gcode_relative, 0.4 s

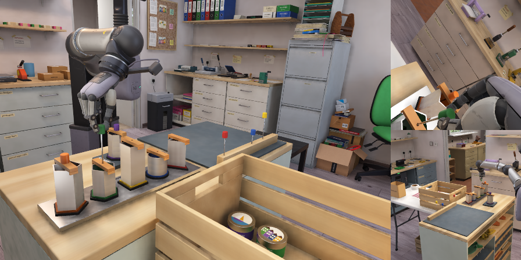R 409 -660 174, 0 0 -100, -24 -97 0, 4, tips 14 27 105, 13 50 106, 5 38 53, -8 37 47. Base. Camera 759 -1126 340, -28 92 -28, 95 30 5

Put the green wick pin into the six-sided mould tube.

G91 G1 X-0.4 Y-0.1 Z-26.6 A0.0 B0.0 C0.0 S0.0
